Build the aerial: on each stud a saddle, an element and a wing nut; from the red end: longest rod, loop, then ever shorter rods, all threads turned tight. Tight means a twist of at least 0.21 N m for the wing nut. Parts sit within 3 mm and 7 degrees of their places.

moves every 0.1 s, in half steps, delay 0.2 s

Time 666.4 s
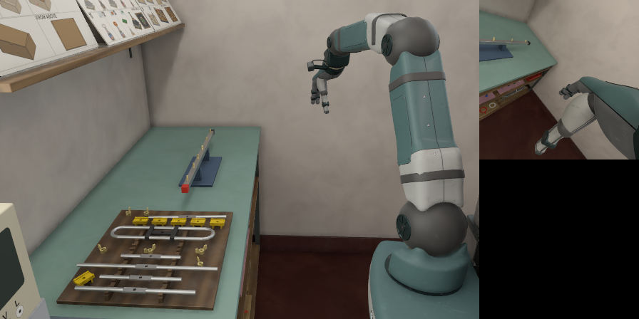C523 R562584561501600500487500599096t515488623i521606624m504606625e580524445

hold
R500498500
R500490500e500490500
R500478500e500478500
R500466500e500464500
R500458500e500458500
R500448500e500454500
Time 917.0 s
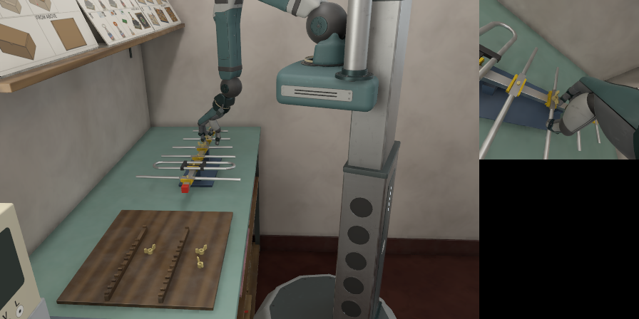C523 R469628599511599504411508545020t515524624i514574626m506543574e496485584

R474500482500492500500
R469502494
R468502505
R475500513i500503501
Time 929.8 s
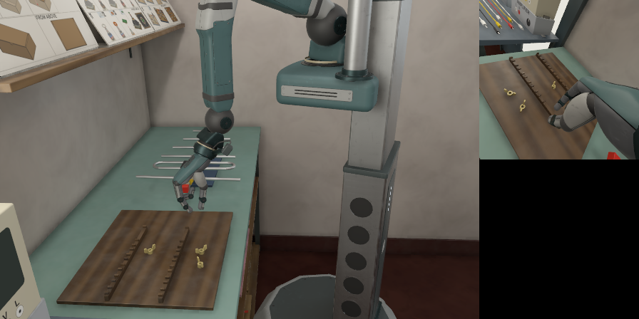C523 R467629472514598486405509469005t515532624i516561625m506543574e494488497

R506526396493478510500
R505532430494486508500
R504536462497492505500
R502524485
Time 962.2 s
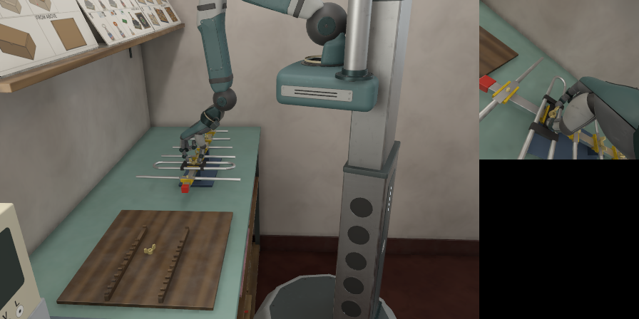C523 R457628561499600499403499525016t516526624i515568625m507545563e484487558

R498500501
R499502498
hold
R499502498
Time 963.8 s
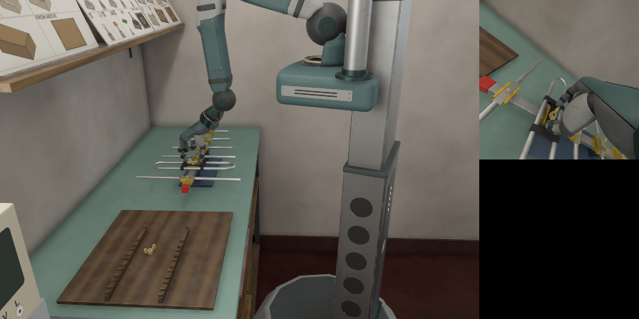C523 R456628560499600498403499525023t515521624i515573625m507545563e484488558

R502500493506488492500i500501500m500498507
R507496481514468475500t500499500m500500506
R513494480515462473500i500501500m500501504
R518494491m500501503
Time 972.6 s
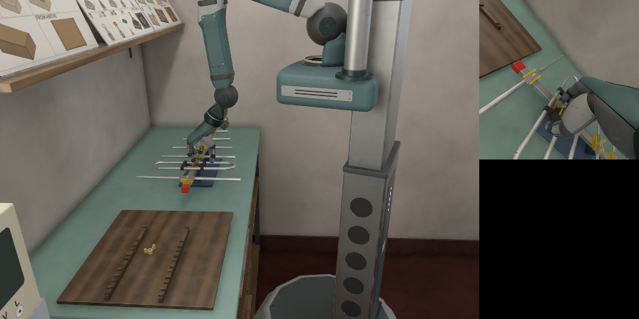C523 R464628556512599508401512506022t515519624i516568624m507544574e485484555

R478500517500504500500i500506501
R488502522500506500500i499507501
R494496523i499507500
R495482512501498498500i498507500
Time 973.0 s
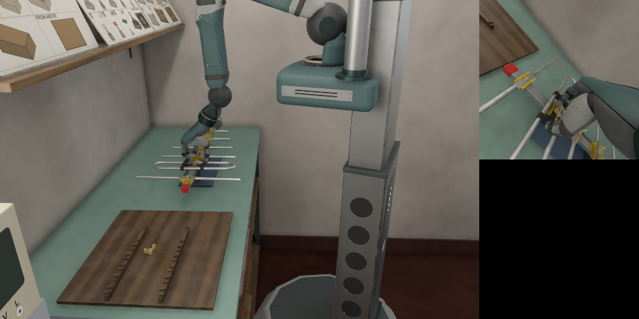C523 R460628559512599507401512507023t515519624i517571625m507544574e485484556

R492472502507484494500
R490476494516460483500
R487488491525434472500i500499500
R485498490530414465500i500497500
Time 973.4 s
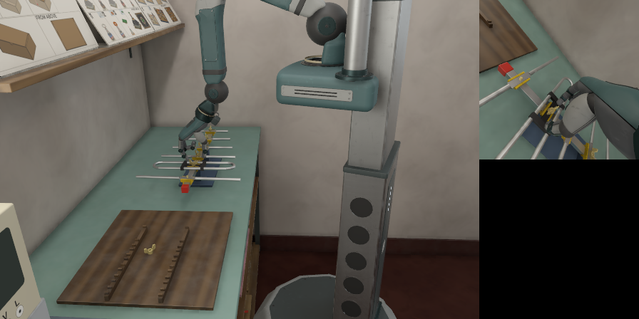C523 R458624560518597518402520491026t515519624i515578625m507544574e487480555

R485502490529404463500
R487504489525398462500
R489504491521396463500
R490504493515396465500
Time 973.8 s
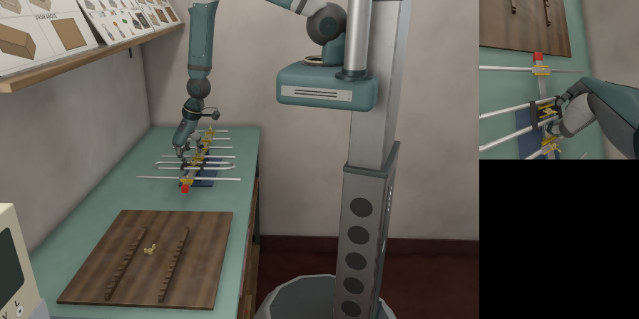C523 R455624559518585550437549439025t515519624i515575625m507544574e486480550

R490504494510406468500
R493502496504422472500
R496500499500442479500
R498500501499470490500
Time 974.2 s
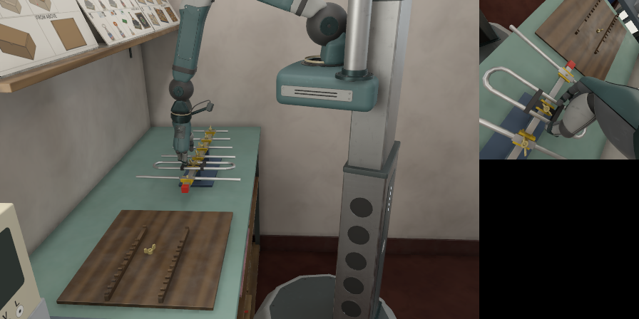C523 R453624558501580560495560420025t515519624i515575625m507544574e484483547

hold
hold
Rt503500500i502500500
R500500500500500500500t517514500i506489501
Rt517516500i506480495
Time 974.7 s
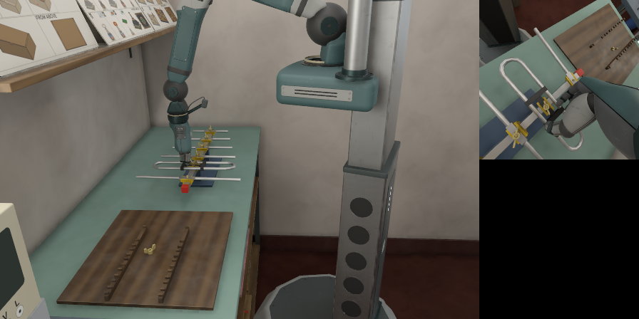C523 R452624558498580560503560420025t516519624i515575625m507544574e484484547

Rt515513500i504479495
Rt512506498i500480492
Rt511502498i499485494
Rt510501498
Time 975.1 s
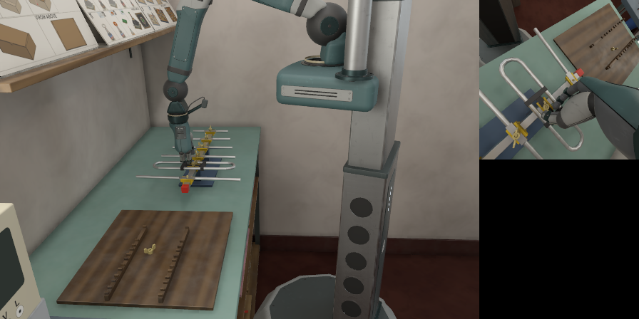C523 R452624558498580560503560420000t536534624i521551620m507544574e484484547

Rt506500499
hold
hold
R500510500500496500500
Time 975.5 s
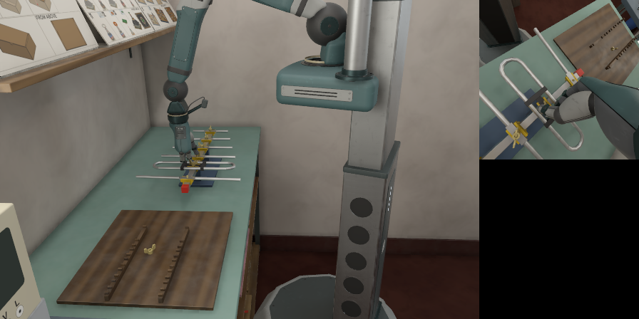C523 R452624558498580560503560420000t545534622i520542616m507544574e484484547

R499522498500492500500
R499530498500492500500
R499530498500494500500
R500524500
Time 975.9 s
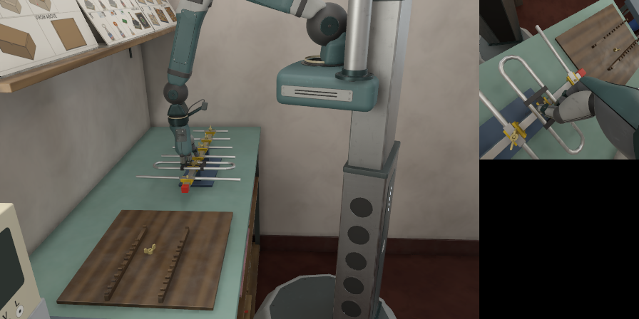C523 R452629558495580560507560420000t545534622i520542616m507544574e482487547

R500518500500506500500
R494508508500546500500
R490504515500590500500
R487500520501614502500t500502499
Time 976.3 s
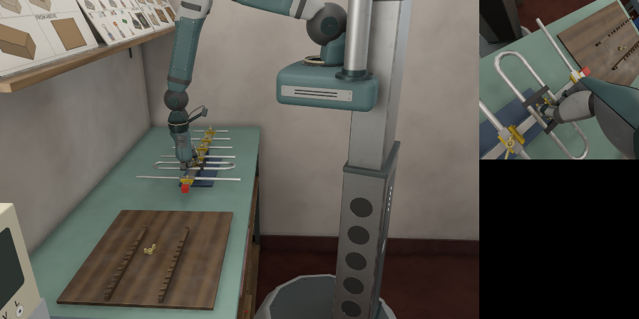C523 R452632559507580560491560421000t546533622i520542616m507544574e481491547

R492500523501618502500t501504498i500498499
R499500525500620500500t501507497
R503502526500620500500t501510497i500497499
R511502524500620500500t500514497i499495498
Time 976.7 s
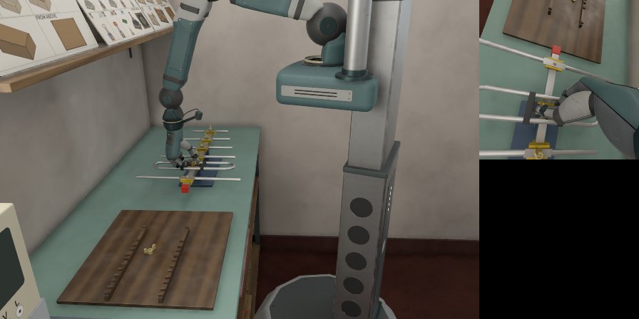C523 R452632562545580540440560448000t546531622i521543617m507544574e481493553

R514500521500616500500t499516496
R516500514500602500500t499519496i498494496
R517502508500584500500
R516502504500566500500t497509498i498497497
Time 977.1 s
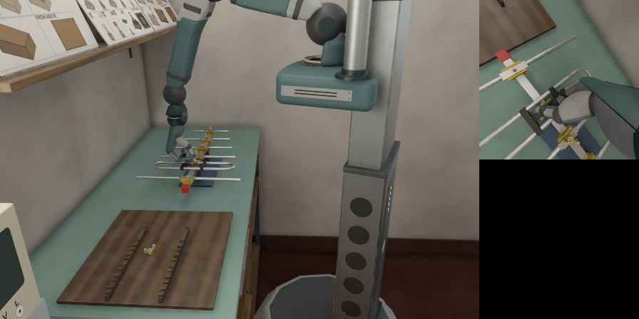C523 R455632565559580491421560512000t547530623i521543617m507544574e482492560

R513502503500548500500t497513496i499496496
R509504502500528500500t499518493i499494496
Rt499524490i500492495
Rt498531488i500490496
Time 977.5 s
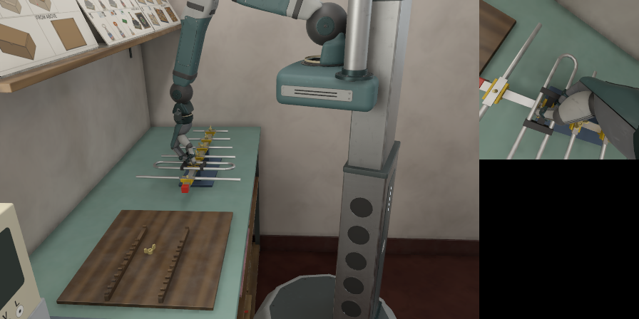C523 R456632565554580475427559534002t544527624i520543616m507544574e483491563

R504502499499500498500t497535486i500490497
hold
R502500499499494498500t501503500i500499500
R495494495499454498500t500499500i500500499
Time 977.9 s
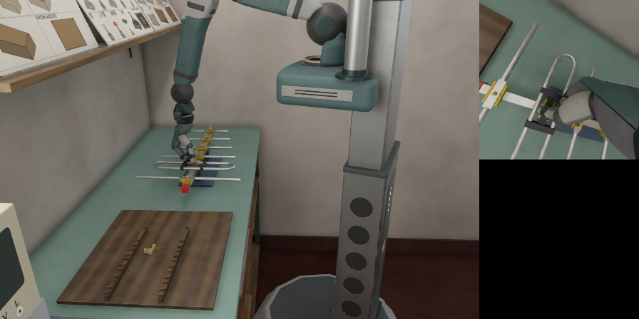C523 R456631565554580474427559534000t544533622i520542617m507544574e483491562

R487482491499416498500t500497500i500501499
R487462489500414500500t500495500i500503500
R491448482501436502500t489485502i498520506
R491462453502458508500t484487503i497524508
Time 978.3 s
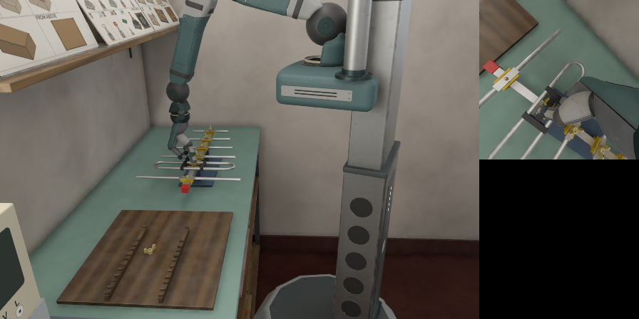C523 R454628565560580500420560500000t544530622i519543616m507544574e483489559

R489484416502470514500t480492502i497522507
R486498383503474518500i498514503
R484500369502472522500t488500500i499508501
R485500365499470525500t492500500
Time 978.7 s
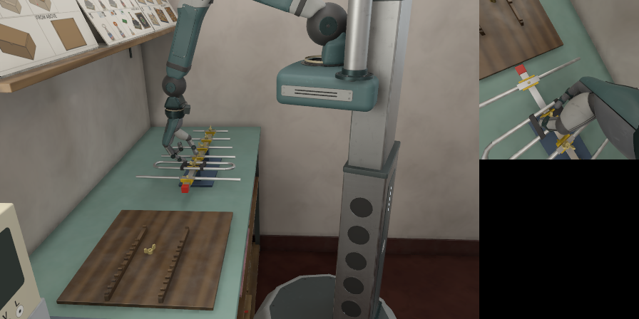C523 R451623547549586518417551478024t523518625i516571625m507544574e484483548

R486500363497472526500t494500500i499503501
R486500361495472526500
R486502361494474524500
R484502361492474525500
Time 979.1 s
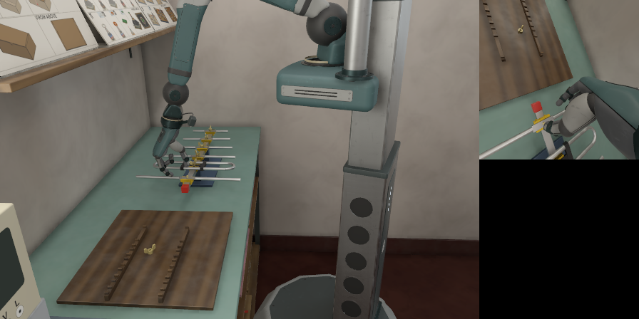C523 R447623524531592524416538462026t516518625i515575626m507544574e485481530

R483502359490476524500
R486504361488478524500
R486508363488478522500
R486514363486480523500
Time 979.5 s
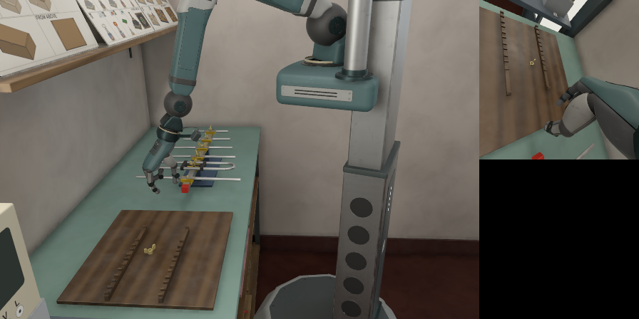C523 R442624496511597523419522446026t516518625i515575626m507544574e488484514

R485522367485482521500
R488534383486484518500
R490544405488488516500
R496548441
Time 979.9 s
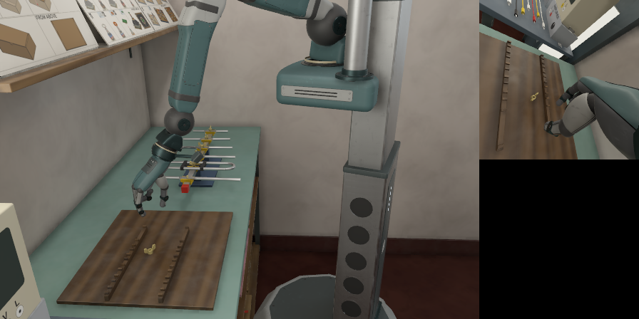C523 R438628470494599515425506434026t516518625i515575626m507544574e490493501

R499544473495498504500
R500530494
hold
hold
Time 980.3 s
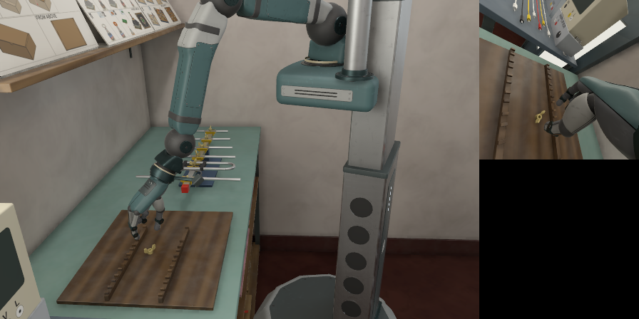C523 R437637463490599511427500432026t516518625i515575626m507544574e489502497

hold
R500510500
R500520500
R502532501
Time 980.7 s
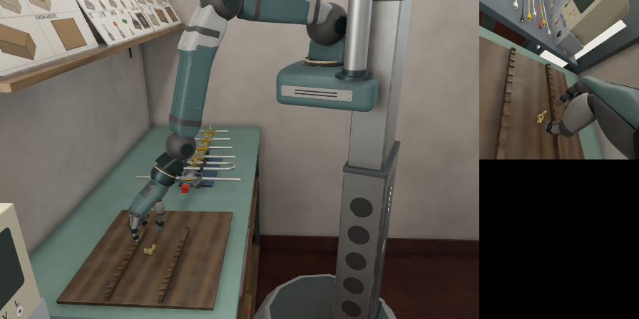C523 R437637462490599511427500432026t516518625i515575626m507544574e489503496

R502538501
R501538502
R498530501
R500520500
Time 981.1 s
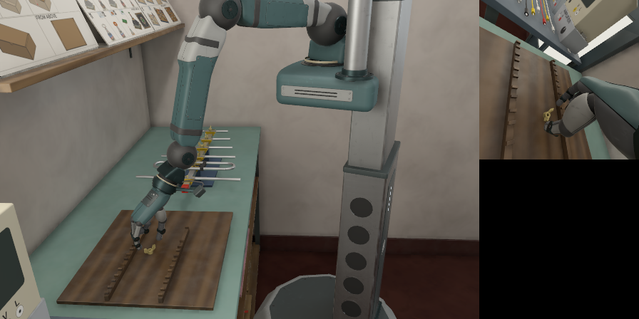C523 R438645463490599511427500432026t516518625i515575626m507544574e488510496

R502512499
hold
R500502500
hold
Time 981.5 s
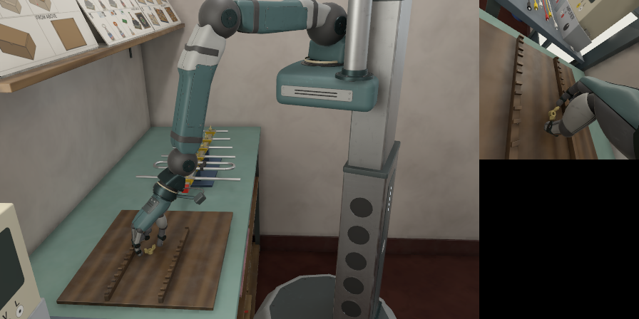C523 R438648462490599511427500432026t516518625i515575626m507544574e488513495

hold
Rt499506500i500493500
hold
Rt500506500i500492500
Rt500505500i500492500
Rt500501499i500496499
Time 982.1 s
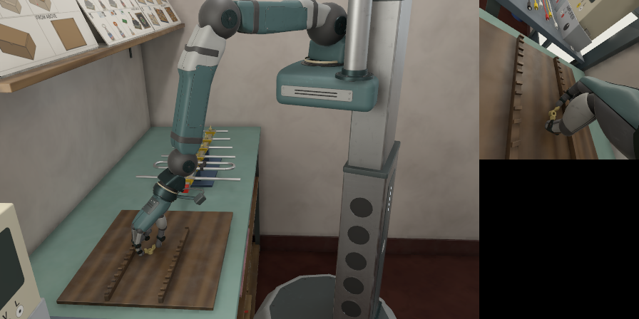C523 R438648462490599511427500432018t515523625i515569626m507544574e488513495

Rt501506499i501493498
Rt501510498i502490497m500500497
Rt501513497i502489497
R500498500i501490497m500500497
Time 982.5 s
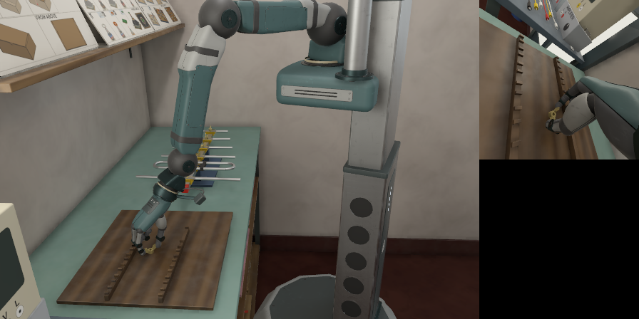C523 R438648462490599511427500432017t515523625i515566626m507544574e488513495

R500488500t501513497i501489497m500500497
R501476502t500512498i501488497m500500497
R502454506
R503440518500502500500m500500497
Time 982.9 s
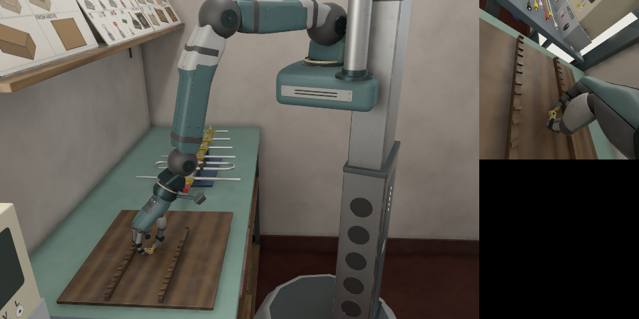C523 R438646462490599511427500432016t515525624i515566626m507544569e488510496

R511442555500508500500
R521458596500516500500t501512497m500500497
R524470622500520500500
R523474626500522500500m500500497
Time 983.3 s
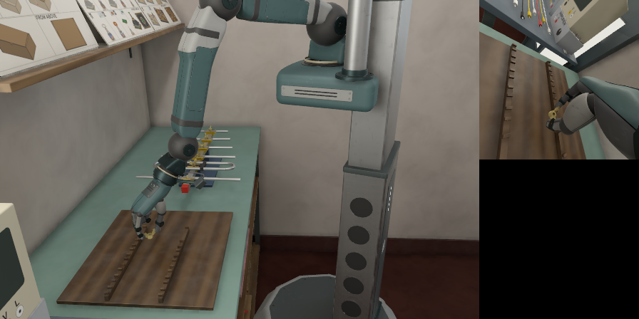C523 R439636470490599511424499435016t515524625i515566626m507544566e488498501

R526476628502522499500
R526476628501524498500
R524478630501526498500
R522480631500528500500
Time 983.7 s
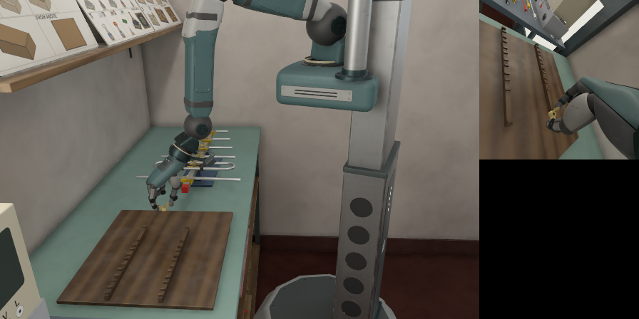C523 R445630495491599512415499447016t515525624i515566626m507544563e485490514

R524482630500530500500
R525484626500530500500
R520488609502526499500
R516496587502520499500
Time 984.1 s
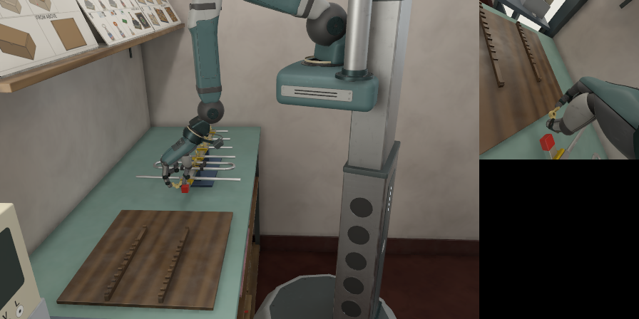C523 R451626520494599513406499465016t515525624i515566626m507544563e484485529

R507502556502512499500
R504508528502506499500
R501506512
hold
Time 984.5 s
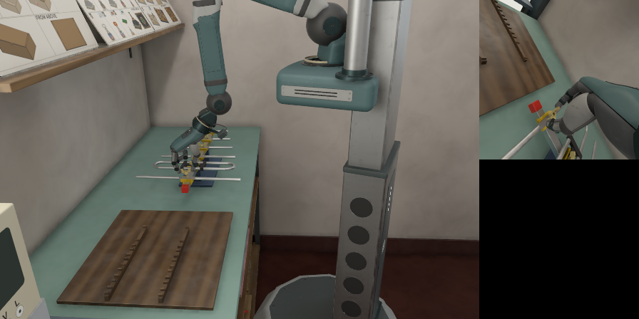C523 R454625534496599514403500477016t515525624i515566626m507544563e483485537

hold
hold
R498504501
R498510501499500498500
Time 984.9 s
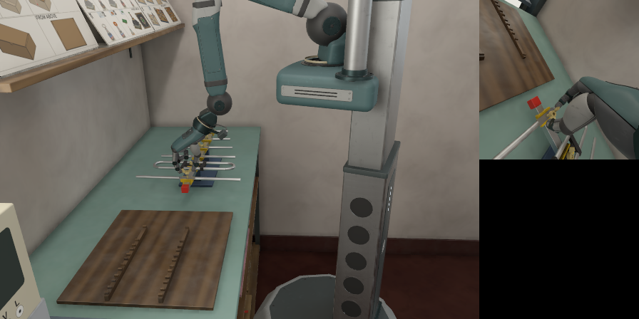C523 R454626535496599515403500477016t515525624i515566626m507544563e483485538

R498510501
R498506501
R499504498
R503502497
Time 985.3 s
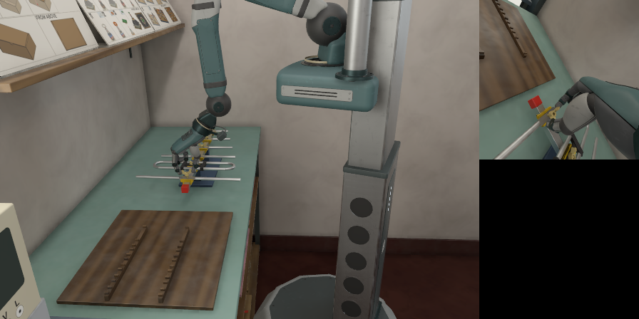C523 R454627535497599515403501477016t515525624i515566626m507544563e482486538

R504502499
R503502503
R499500504
R497500505
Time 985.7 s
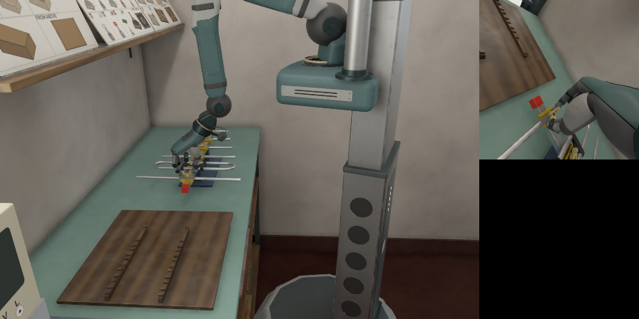C523 R454628535497599515403501477016t515525624i515566626m507544563e482487538

R498500501
hold
R499502498
R502502499
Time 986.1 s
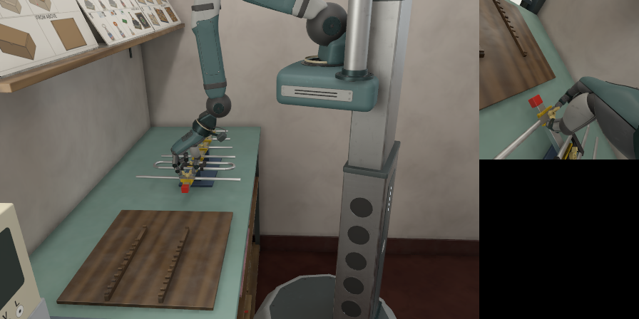C523 R454628535497599515403501477016t515524624i515566626m507544563e482487538

hold
hold
Rt500509498i501491498m500501500
Rt500503499i500497499
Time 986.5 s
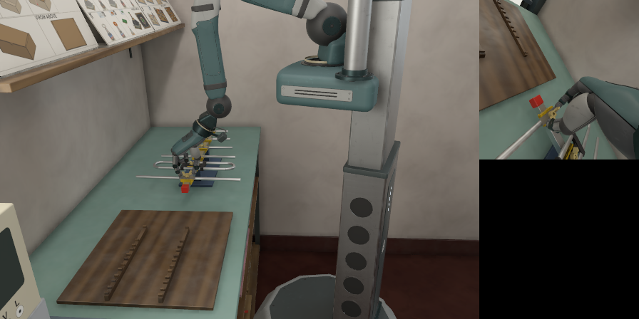C523 R454628535497599515403501477018t515523624i515567626m507544563e482487538

Rt500499500i500501500m500499500
Rt500497500i500503500m500499500
Rt500495500i500505500
Rt500493500i500509500m500500505
Rt500497500i500506500m499500508
Ri500502500m499500509
R502500499499500498500t500501500
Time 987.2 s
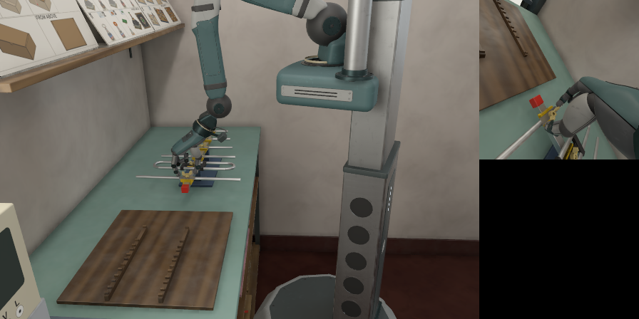C523 R454628535497599515403501477027t515518624i515576626m506543569e482487538

R511498489495504489500
R521496479491508484500m500500502
R525496487494508487500
R521498502496506493500
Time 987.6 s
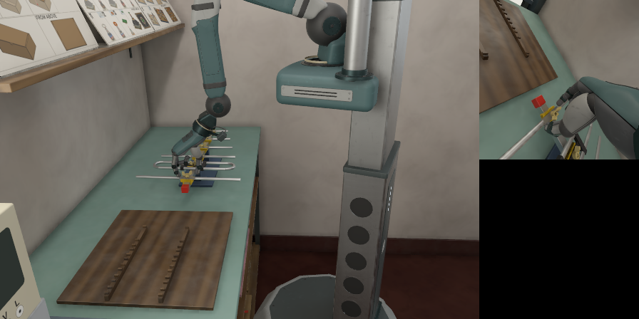C523 R456628533504599512402506480026t515518624i515575626m506543573e483485536

R504500513499506498500
R488500518500506500500
R488500522500506500500
R493500527500506500500
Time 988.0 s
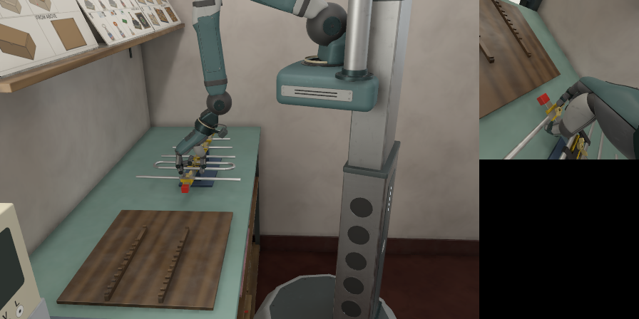C523 R458628535507599510402509484025t515518624i515574626m506543574e483485538

R504500528500506500500
R514500527500506500500i500500499
R524500520500506500500
R528500511
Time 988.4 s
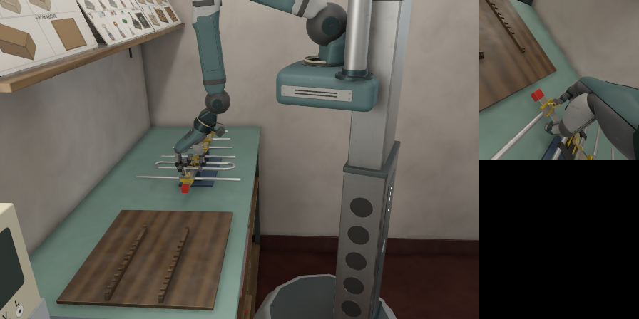C523 R458628539507599510401509488027t515518624i515577626m506543574e483484541

R529500500500500500500
R527500492500496500500i500495500
R522500483500494500500
R516500477500492500500i500494500
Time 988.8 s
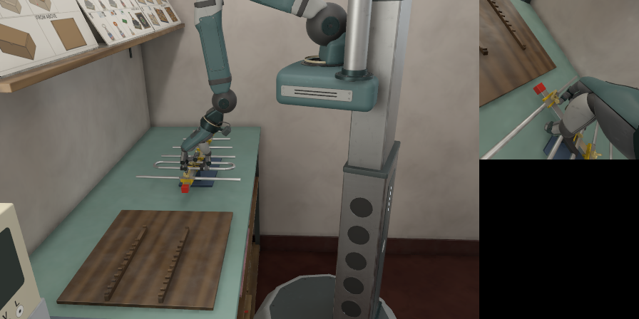C523 R463628539507599510401508488027t515518624i515578625m506543574e483485542

R504502472500492500500i501494500
R496502470500492500500
R482500474500494500500i502497500
R474500480500494500500
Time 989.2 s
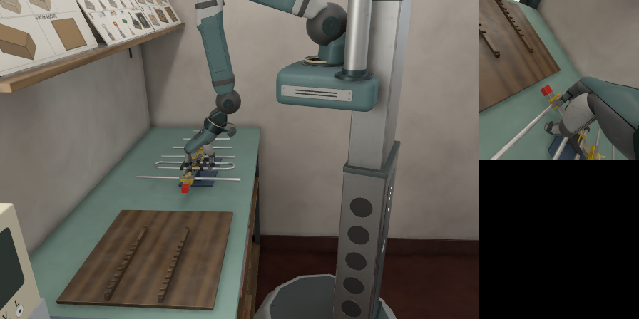C523 R465628535506599510402508484024t515518624i515571625m506543574e483485538

R469500492500498500500i501502500
R471502502i500504500
R474502511500504500500i499506500
R480500518500506500500i499507501
